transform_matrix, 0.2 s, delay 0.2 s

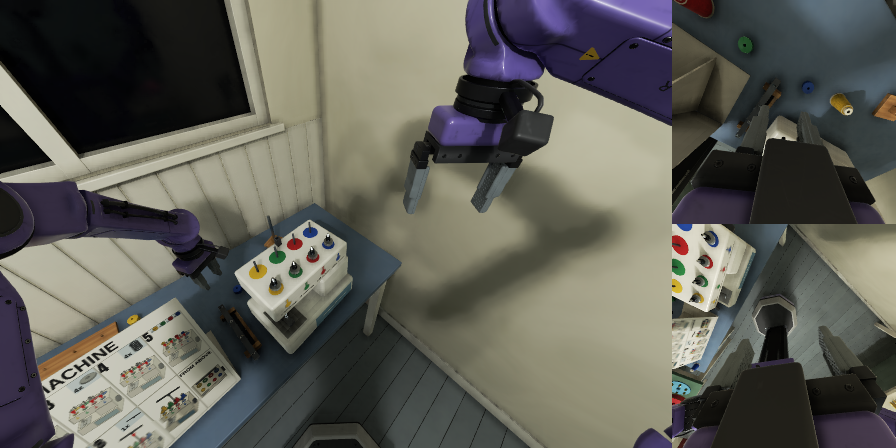R 389 -169 1267, 0 0 -100, 0 -100 0, 94. L 519 360 893, 0 0 -100, 94 -33 0, 42. Base. Camera 133 -2 1466, 73 -2 -68, -3 -100 0
right matrix: 1.000 0.001 0.001 0.389 0.001 -1.000 0.002 -0.169 0.001 -0.002 -1.000 1.267; gripper: 0.094
left matrix: 0.330 0.944 -0.004 0.519 0.944 -0.330 -0.004 0.360 -0.005 -0.002 -1.000 0.893; gripper: 0.042
base: 0.000 0.000 0.000

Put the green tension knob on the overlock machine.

right matrix: 1.000 0.001 0.001 0.389 0.001 -1.000 0.001 -0.170 0.001 -0.001 -1.000 1.267
left matrix: 0.148 0.989 0.004 0.472 0.989 -0.148 -0.004 0.436 -0.003 0.005 -1.000 0.814
